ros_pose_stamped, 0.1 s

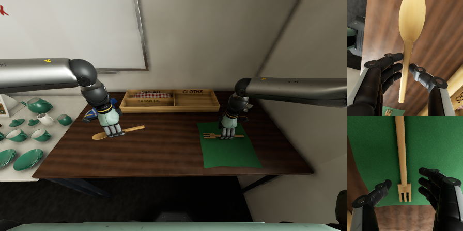R 543 -288 51, 0 1 -100, -100 -2 0, 55, tips 0 -37 145, 23 36 147, 0 35 146, -23 35 147. L 480 276 148, 0 0 -100, 96 29 0, 12, tips 0 17 145, 23 -12 146, 0 -13 146, -23 -13 146. Base. Head 0 46. Camera 136 0 614, 69 0 -72, 0 -100 0
right_pose: {position: {x: 0.5427, y: -0.2880, z: 0.0514}, orientation: {x: -0.713, y: 0.701, z: 0.002, w: 0.002}}
right_gripper: {position: 0.0545}
right_thumb: {thumb_x: 0.0000, thumb_y: -0.0368, thumb_z: 0.1451}
right_index: {index_x: 0.0230, index_y: 0.0358, index_z: 0.1465}
right_middle: {middle_x: 0.0000, middle_y: 0.0354, middle_z: 0.1464}
right_ring: {ring_x: -0.0230, ring_y: 0.0354, ring_z: 0.1465}
left_pose: {position: {x: 0.4800, y: 0.2760, z: 0.1481}, orientation: {x: 0.594, y: 0.805, z: -0.001, w: 0.002}}
left_gripper: {position: 0.0118}
left_thumb: {thumb_x: 0.0000, thumb_y: 0.0165, thumb_z: 0.1449}
left_index: {index_x: 0.0230, index_y: -0.0121, index_z: 0.1464}
left_middle: {middle_x: 0.0000, middle_y: -0.0129, middle_z: 0.1460}
left_ring: {ring_x: -0.0230, ring_y: -0.0132, ring_z: 0.1464}
base: {forward: 0.0000, left: 0.0000, turn_left: 0.000}
head: {pan: 0.000, tilt: 0.799}

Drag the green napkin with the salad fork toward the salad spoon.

right_pose: {position: {x: 0.5407, y: -0.2779, z: 0.0516}, orientation: {x: -0.713, y: 0.701, z: 0.002, w: 0.002}}
right_gripper: {position: 0.0763}
right_thumb: {thumb_x: 0.0000, thumb_y: -0.0498, thumb_z: 0.1451}
right_index: {index_x: 0.0230, index_y: 0.0478, index_z: 0.1465}
right_middle: {middle_x: 0.0000, middle_y: 0.0474, middle_z: 0.1464}
right_ring: {ring_x: -0.0230, ring_y: 0.0484, ring_z: 0.1465}
left_pose: {position: {x: 0.4850, y: 0.2892, z: 0.1483}, orientation: {x: 0.618, y: 0.786, z: -0.001, w: 0.002}}
left_gripper: {position: 0.0000}
left_thumb: {thumb_x: 0.0000, thumb_y: 0.0071, thumb_z: 0.1416}
left_index: {index_x: 0.0230, index_y: -0.0054, index_z: 0.1438}
left_middle: {middle_x: 0.0000, middle_y: -0.0094, middle_z: 0.1446}
left_ring: {ring_x: -0.0230, ring_y: -0.0070, ring_z: 0.1441}
base: {forward: 0.0001, left: 0.0002, turn_left: 0.000}
